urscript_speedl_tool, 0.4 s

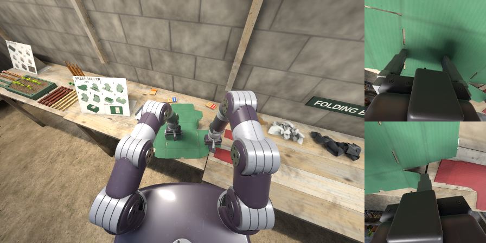R 182 778 402, 1 100 0, 100 -1 0, 0. L -59 817 500, 0 100 1, 100 0 1, 94. Base. Head 0 51. Camera 1652, 0 78 62, 100 0 0

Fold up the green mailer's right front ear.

speedl(in_tool([0.001, -0.085, -0.043, 0.00, 0.00, 0.00]), a=5) # right
rq_move(255) # right
speedl(in_tool([0.000, -0.001, 0.000, 0.00, 0.00, 0.00]), a=5) # left
rq_move(0) # left
set_base([0.000, 0.000, 0.000])
set_head([0.00, 0.00])
